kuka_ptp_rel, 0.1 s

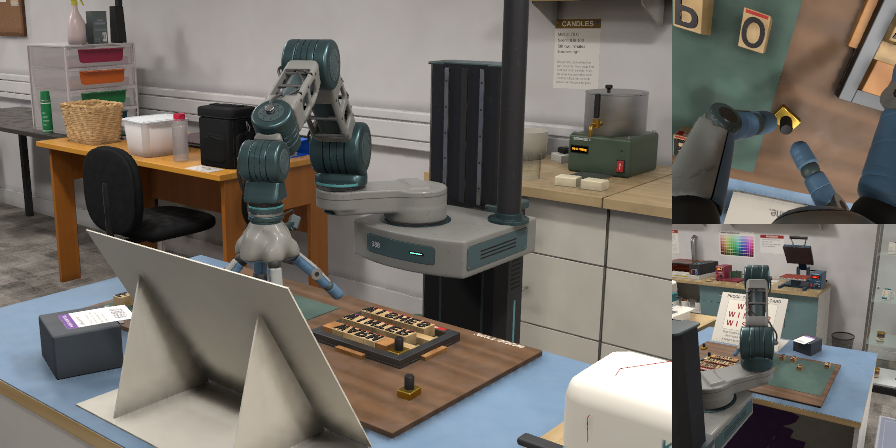R joints 36 -62 37 89 0 54 -36, 590 94 67, 0 0 -100, 47 88 0, 27, tips 0 -23 158, 124 0 138, 0 23 158, -124 0 138. Torso joints 571. Base. Camera 1594 1189 585, -71 -66 -24, -68 73 -1

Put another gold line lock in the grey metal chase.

PTP_REL {A1 -0.07, A2 0.00, A3 0.61, A4 0.19, A5 0.01, A6 -0.80, A7 0.06}
GRIP(19.2)
SET_thumb({thumb_x 0.0, thumb_y 6.6, thumb_z 0.0})
SET_middle({middle_x 0.0, middle_y -5.3, middle_z 0.0})
